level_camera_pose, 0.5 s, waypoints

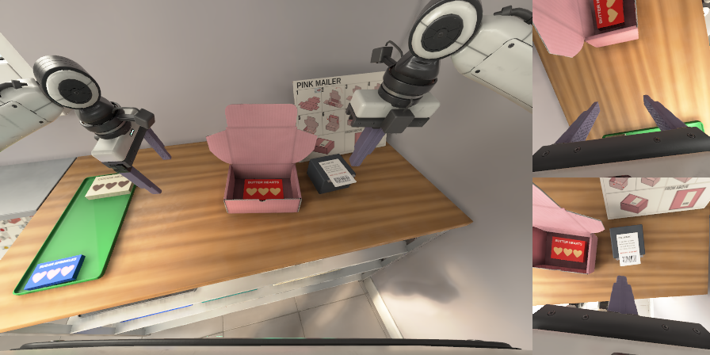R 220 294 323, 0 99 14, 100 0 0, 0. L -296 360 344, 4 98 20, 4 20 -98, 102. Base. Head 0 48. Camera 1356, 0 74 67, 100 0 0
R555573331500599514600500500000 L426590336504598520504520402102 B500500500 E500500

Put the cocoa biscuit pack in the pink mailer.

L381593352495600508510508401102
